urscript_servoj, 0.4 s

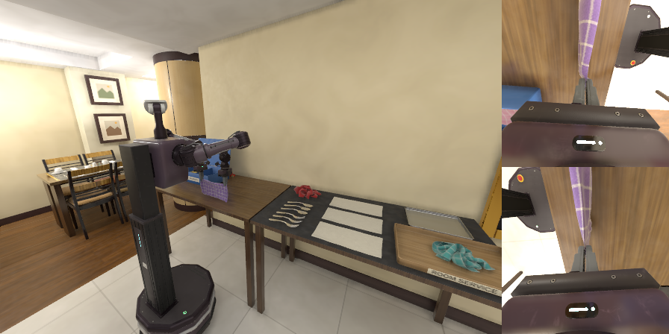R joints 109 40 -114 114 -72 10 73, 425 -147 156, -2 4 -100, 100 0 -2, 3. L joints 107 34 -112 112 -71 10 77, 426 111 155, -2 -3 -100, -100 0 2, 2. Torso joints 748. Base. Camera -591 -1064 656, 80 54 -26, 55 -83 -3
servoj([1.8960, 0.6964, -1.9904, 1.9899, -1.2548, 0.1735, 1.2696]) # right
rq_move(249) # right
servoj([1.8716, 0.5905, -1.9586, 1.9556, -1.2477, 0.1765, 1.3410]) # left
rq_move(249) # left
set_torso([0.748])
set_base([0.000, 0.000, 0.0000])

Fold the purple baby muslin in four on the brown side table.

servoj([1.9772, 0.7550, -2.0252, 2.2144, -1.2408, 0.2216, 1.4217]) # right
rq_move(242) # right
servoj([1.9441, 0.6340, -1.9799, 2.1772, -1.2248, 0.2260, 1.5087]) # left
rq_move(255) # left
set_base([0.000, 0.000, -0.0004])
